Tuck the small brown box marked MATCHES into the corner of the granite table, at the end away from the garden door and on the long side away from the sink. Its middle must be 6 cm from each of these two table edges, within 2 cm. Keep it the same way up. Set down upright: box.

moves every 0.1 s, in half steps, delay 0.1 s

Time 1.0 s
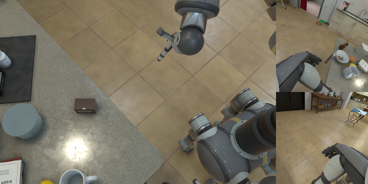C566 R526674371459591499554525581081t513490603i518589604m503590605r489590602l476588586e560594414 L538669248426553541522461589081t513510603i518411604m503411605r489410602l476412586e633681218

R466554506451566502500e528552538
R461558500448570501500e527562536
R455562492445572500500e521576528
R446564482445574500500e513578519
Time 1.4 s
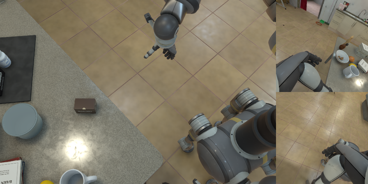C566 R520684372455589489581546537081t513490603i518589604m503590605r489590602l476588586e564603420 L539669248426553542522461589081t513510603i518411604m503411605r489410602l476412586e633681218

R438566473445574500500
R433566466447574499500e499586498
R426564461450572496500e490582487
R418560453453568497500e478572475
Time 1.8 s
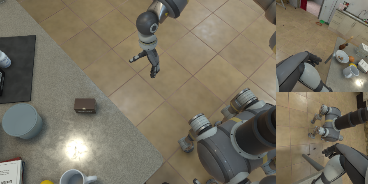C566 R506699366447582481583546468081t513490603i518589604m503590605r489590602l476588586e566622422 L539669248426553541522461589081t513510603i518411604m503411605r489410602l476412586e633681218

R410556446455568498500e470572463
R417554447461562495500e465564456
R418544449468556497500e465552454
R421534450472550497500e463542451
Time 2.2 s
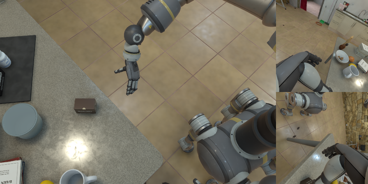C566 R485712354440578484551522417081t513490603i518589604m503590605r489590602l476588586e558640412 L539669248426553541522461589081t513510603i518411604m503411605r489410602l476412586e633681218

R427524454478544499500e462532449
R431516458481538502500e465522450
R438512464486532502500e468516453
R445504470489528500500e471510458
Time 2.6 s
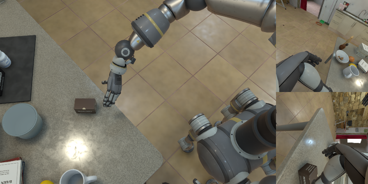C566 R470717345436577490524508403081t513490603i518589604m503590605r489590602l476588586e552645404 L539669248426553541522461589081t513510603i518411604m503411605r489410602l476412586e634681218

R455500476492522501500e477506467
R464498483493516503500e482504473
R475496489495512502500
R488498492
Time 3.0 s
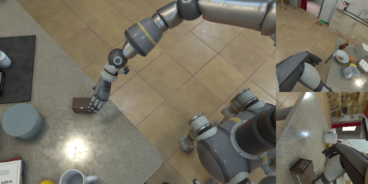C566 R459717340434575497505500400081t513490603i518589604m503590605r489590602l476588586e546647395 L538669248426553541522461589081t513510603i518411604m503411605r489410602l476412586e633681218

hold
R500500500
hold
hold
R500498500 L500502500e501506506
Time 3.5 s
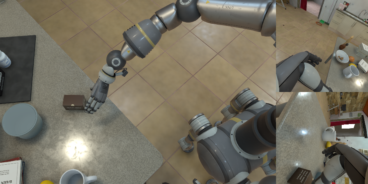C566 R458717339434575497504500400081t513490603i518589604m503590605r489590602l476588586e545647395 L539669248426553541522461589081t513510603i518411604m503411605r489410602l476412586e633681218

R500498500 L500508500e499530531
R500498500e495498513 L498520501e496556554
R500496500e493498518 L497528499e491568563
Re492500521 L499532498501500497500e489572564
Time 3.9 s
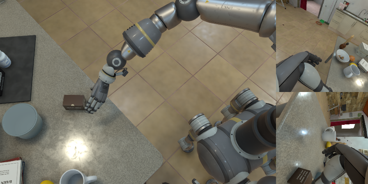C566 R458717339434575497504500400081t513490603i518589604m503590605r489590602l476588586e544647397 L538673248426553542522461589081t513510603i518411604m503411605r489410602l476412586e633691228

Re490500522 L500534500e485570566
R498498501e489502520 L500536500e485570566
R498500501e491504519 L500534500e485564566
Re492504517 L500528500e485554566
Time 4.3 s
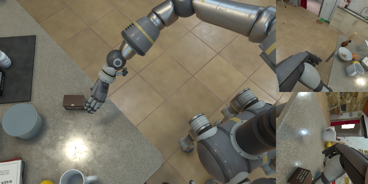C566 R458717339434575497504500400081t513490603i518589604m503590605r489590602l476588586e542647401 L538681248427554542522460589081t513510603i518411604m503411605r489410602l476412586e630707242

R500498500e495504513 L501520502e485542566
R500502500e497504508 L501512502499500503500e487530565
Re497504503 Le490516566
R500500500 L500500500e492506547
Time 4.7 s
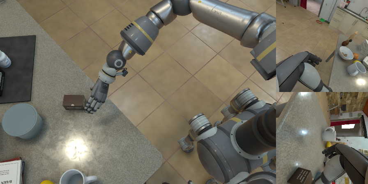C566 R458717339434575497504500400081t513490603i518589604m503590605r489590602l476588586e541648403 L538684248426553542523461589081t513510603i518411604m503411605r489410602l476412586e627714257

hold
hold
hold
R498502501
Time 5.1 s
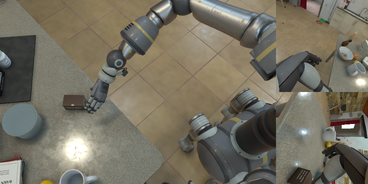C566 R458717339434575497504500400081t513490603i518589604m503590605r489590602l476588586e541648403 L538684248426553542523461589081t513510603i518411604m503411605r489410602l476412586e626713259

R487502506t500503501i500497501m500496500r500496500l500497501
R472504510t500507501i500493501m500493500r500493500l500495503
R450508516t500510501i500490501m500490500r500490500l500493504
R437516521501502502500t500511500i500489500m500489500r500490500l500494503
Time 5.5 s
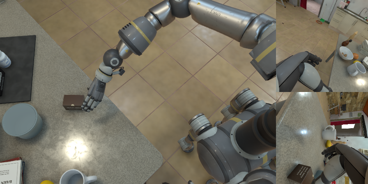C566 R452718342434575497504500400074t513496605i518582606m503583605r490583602l476583588e540651400 L538684248426553542523461589081t513510603i518411604m503411605r489410602l476412586e626713259

R439540516t500511500i500490500m500489500r500489500l501494503
R450562505t500502500i500501500m500499500r500494500l501495502
R465562500t500507500i500497500m500498500r500494500l500493502
R476546500t500502500i500499500m500498500r500499500l500498501
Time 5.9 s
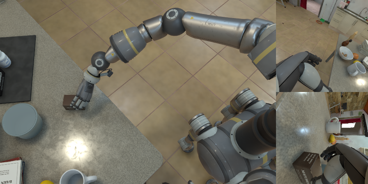C566 R441729343434575498504500400059t513504605i518576606m503576605r490573602l477576591e535663387 L538684248426553542523461589081t513510603i518411604m503411605r489410602l476412586e626714259

R483532501t500505500i500497500m500495500r500497500l500498500
R487526501i500496500m500495500l500498500
R492516501t500504500i500498500m500499500
Rt500501500i500501500m500499500l500499500
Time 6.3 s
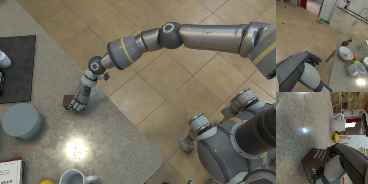C566 R438734344434575498503500400051t513508605i518572606m503571605r490570602l477573592e533667381 L538684248426553542523461589081t513510603i518411604m503411605r489410602l476412586e626713259

R500500500t500502500i500500499m500499500r500497500l500497500
Rt500507500i500497500m500498500r500496500l500496500
Rt501512499i500494500m500497500
Rr500498500
Rt501513498i500494499m500495499l500498500
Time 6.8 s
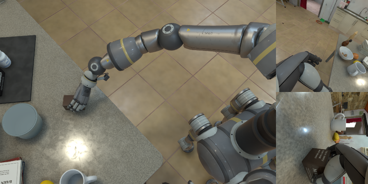C566 R438734344433575498503500400047t513511605i518570605m503570605r490569602l477568592e533667380 L538684248426553542523461589081t513510603i518411604m503411605r489410602l476412586e626713259

Rl500497500
Rm500495499
Ri500495500r500497500
R502498499
R505486496
R509472491
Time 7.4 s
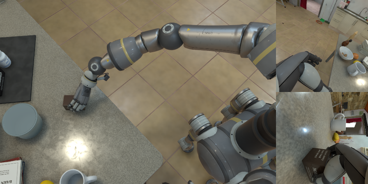C566 R438734343433575498503500400045t513511604i518569605m503569605r489568602l477565592e533667380 L538684248426553542523461589081t513510603i518411604m503411605r489410602l476412586e626714259

R532460477500494500500
R557456460499488498500
R573462448500484500500t499512499
R581472440500478500500
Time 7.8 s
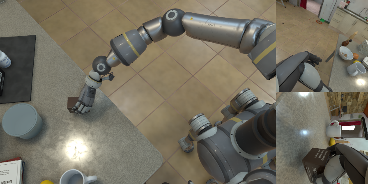C566 R447725337434575494509500400045t514511604i518569605m503568605r489568602l477565592e535660390 L538684248426553542523461589081t513510603i518411604m503411605r489410602l476412586e626713259

R585482436500474500500
R587488435500474500500
R588492437499472498500
R585494436499470498500
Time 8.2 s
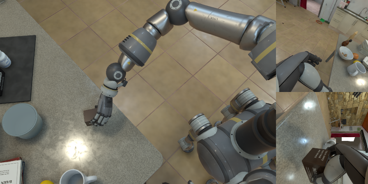C566 R466721322436575482528501404045t513511605i518569605m503568605r489568602l477565592e538654397 L538684248426553542523461589081t513510603i518411604m503411605r489410602l476412586e626713259

R585498436500468500500
R587500435500468500500t498512498
R587502435500470500500
R585504434500472500500
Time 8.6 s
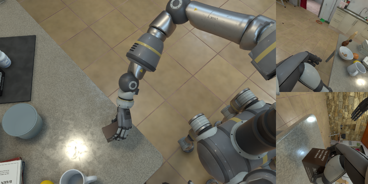C566 R485721308442575468549501413045t513511605i518569605m503568605r489568602l477565592e539654398 L538684248426553542523461589081t513510603i518411604m503411605r489410602l476412586e626714259

R585510436499474498500
R584514437499476498500
R581520440500478500500
R572526446500484500500
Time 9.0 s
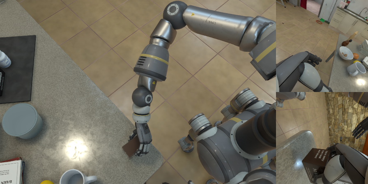C566 R504724293450575457565500424045t512511604i518569605m503568605r489568602l477565592e536656394 L538684248426553542523461589081t513510603i518411604m503411605r489410602l476412586e626713259

R549532463500490500500
R526530480500494500500
R512518493
R502506499
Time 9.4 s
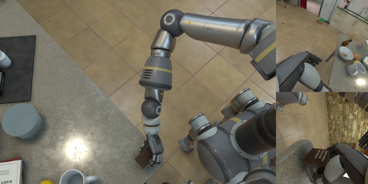C566 R514730286453575454570500429045t512511604i518569605m503568605r489568602l477565592e534660388 L538684248426553542523461589081t513510603i518411604m503411605r489410602l476412586e626714259

hold
R500500500
hold
R500502500
R500510500
R500520500
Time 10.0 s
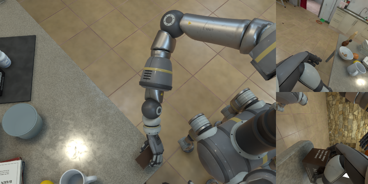C566 R514730286453575454570500429045t512511604i518569605m503568605r489568602l477565592e534660388 L538684248426553542523461589081t513510603i518411604m503411605r489410602l476412586e626713259

R500520500
R500514500
R500508500
hold
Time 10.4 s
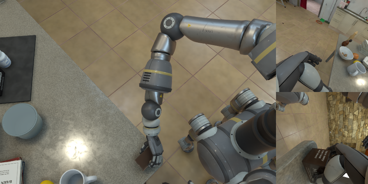C566 R514734286453575454570500429045t512511604i518569605m503568605r489568602l477565592e535663387 L538684248426553542523461589081t513510603i518411604m503411605r489410602l476412586e626713259

hold
Rt500510499i500497500m500497500
Rt500503500i500499500m500499500r500499500
Rt500499500i500501500m500501500r500501500l500501500
hold
Ri500501500m500501500r500501500l500502500
Rt500499500i500501500m500501500r500501500
Rt500497500i500503500m500503500r500503500l501502500
Rt501493500i500508500m500506500r500507500l501506500
Rt501492500i500510500m500507500r500508500l500511498
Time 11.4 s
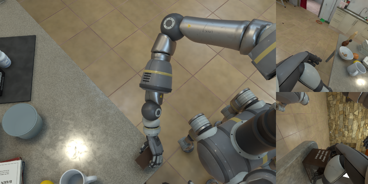C566 R514735286453575454570500429055t512506604i518573605m503573605r489572603l477570592e535663387 L538684248426553542523461589081t513510603i518411604m503411605r489410602l476412586e626714259

Rt501495500i500506500
Ri500501500
Ri500498500
R501498502t500498500i500500501m500502500r500502500l500502499
R505484507t500495500i500504500m500505500r500505500l500505498
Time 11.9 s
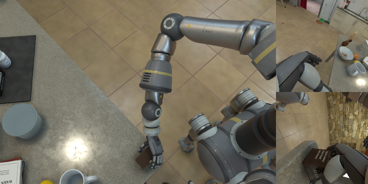C566 R514734286453575454570500429065t513501604i518578605m503577605r489578602l476578590e535663387 L538684248426553542523461589081t513510603i518411604m503411605r489410602l476412586e626713259

R512466512t500492500i500507500m500508500r500508500l500507497e497466517
R523442523i500506499m500507500
R532422532
R537416538i500501500
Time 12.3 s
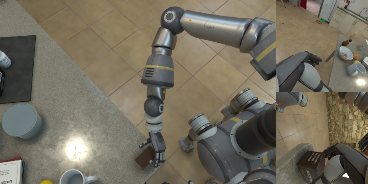C566 R518725290453575454570500429080t513493604i518585605m503585605r489586603l476585587e536653394 L538684248426553542523461589081t513510603i518411604m503411605r489410602l476412586e626713259

R538420536
R530440528
R521462519
R510480509
